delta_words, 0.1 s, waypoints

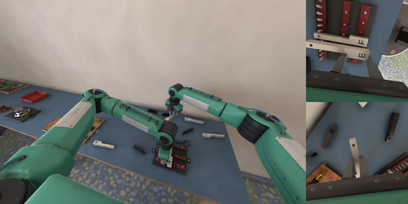R 136 520 515, 0 100 0, 64 0 -77, 12. L 58 555 251, -1 100 0, -28 -1 -96, 49. Base. Camera 624, 0 61 79, 100 0 0

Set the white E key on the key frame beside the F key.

R right 0 ccw 1 close 12 L left 2 down 11 away 3 close 10 B501500500
